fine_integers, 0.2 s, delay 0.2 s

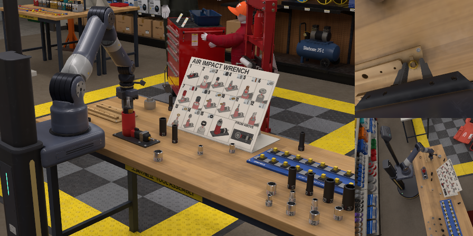R 523 194 25, 0 -1 -100, 1 -100 1, 32. Base. Camera -1050 -1661 833, 68 66 -33, 70 -72 0
52260,19378,2540,31342,184,-60,3231,0,0,0

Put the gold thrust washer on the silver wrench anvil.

52283,19405,2551,31355,184,-34,0,1,11,0
